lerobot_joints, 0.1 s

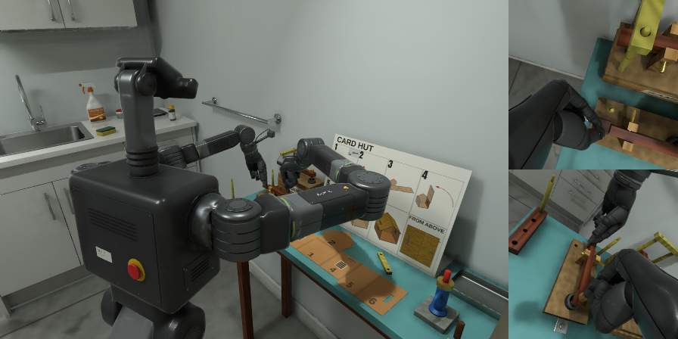R joints 92 37 -84 86 92 -55 -10, 574 -88 85, 1 2 -100, 54 84 2, 0, tips 21 44 80, 18 44 123, 6 44 74, -10 40 66, -22 39 60. L joints 85 12 -65 51 72 -84 62, 632 42 57, -40 -46 -79, -80 -24 54, 0, tips 15 -33 125, 18 -43 120, 6 -44 75, -10 -40 66, -21 -39 59. Torso joints 211. Base. Camera -357 -504 623, 78 47 -41, 50 -87 -5
{"right_j1.pos": 92.2, "right_j2.pos": 36.9, "right_j3.pos": -84.1, "right_j4.pos": 86.3, "right_j5.pos": 92.4, "right_j6.pos": -55.0, "right_j7.pos": -10.3, "right_grip.pos": 0, "right_thumb_x.pos": 20.9, "right_thumb_y.pos": 44.0, "right_thumb_z.pos": 80.2, "right_index_x.pos": 17.8, "right_index_y.pos": 44.0, "right_index_z.pos": 123.2, "right_middle_x.pos": 6.1, "right_middle_y.pos": 43.6, "right_middle_z.pos": 74.3, "right_ring_x.pos": -9.8, "right_ring_y.pos": 40.3, "right_ring_z.pos": 66.5, "right_little_x.pos": -22.0, "right_little_y.pos": 38.6, "right_little_z.pos": 60.1, "left_j1.pos": 84.6, "left_j2.pos": 12.0, "left_j3.pos": -65.1, "left_j4.pos": 50.9, "left_j5.pos": 71.7, "left_j6.pos": -83.6, "left_j7.pos": 62.2, "left_grip.pos": 0, "left_thumb_x.pos": 15.0, "left_thumb_y.pos": -32.5, "left_thumb_z.pos": 125.4, "left_index_x.pos": 18.4, "left_index_y.pos": -42.8, "left_index_z.pos": 120.2, "left_middle_x.pos": 6.4, "left_middle_y.pos": -43.5, "left_middle_z.pos": 74.5, "left_ring_x.pos": -9.9, "left_ring_y.pos": -40.2, "left_ring_z.pos": 65.9, "left_little_x.pos": -20.9, "left_little_y.pos": -38.9, "left_little_z.pos": 59.3, "t1.pos": 210.6, "forward.pos": 0.0, "left.pos": 0.0, "turn_left.pos": 0.0}

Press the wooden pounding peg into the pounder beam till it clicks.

{"right_j1.pos": 91.3, "right_j2.pos": 36.8, "right_j3.pos": -84.9, "right_j4.pos": 86.0, "right_j5.pos": 91.9, "right_j6.pos": -54.8, "right_j7.pos": -10.6, "right_grip.pos": 0, "right_thumb_x.pos": 20.9, "right_thumb_y.pos": 44.3, "right_thumb_z.pos": 80.2, "right_index_x.pos": 14.9, "right_index_y.pos": 58.4, "right_index_z.pos": 127.1, "right_middle_x.pos": 6.1, "right_middle_y.pos": 43.6, "right_middle_z.pos": 74.2, "right_ring_x.pos": -9.7, "right_ring_y.pos": 39.9, "right_ring_z.pos": 66.6, "right_little_x.pos": -22.3, "right_little_y.pos": 38.5, "right_little_z.pos": 60.8, "left_j1.pos": 83.7, "left_j2.pos": 11.8, "left_j3.pos": -65.7, "left_j4.pos": 51.1, "left_j5.pos": 71.3, "left_j6.pos": -83.5, "left_j7.pos": 62.6, "left_grip.pos": 13, "left_thumb_x.pos": 15.1, "left_thumb_y.pos": -37.1, "left_thumb_z.pos": 124.6, "left_index_x.pos": 11.9, "left_index_y.pos": -85.6, "left_index_z.pos": 127.7, "left_middle_x.pos": 5.6, "left_middle_y.pos": -43.5, "left_middle_z.pos": 74.2, "left_ring_x.pos": -10.0, "left_ring_y.pos": -39.6, "left_ring_z.pos": 66.2, "left_little_x.pos": -20.6, "left_little_y.pos": -38.9, "left_little_z.pos": 59.4, "t1.pos": 208.7, "forward.pos": -0.1, "left.pos": -0.1, "turn_left.pos": 0.0}
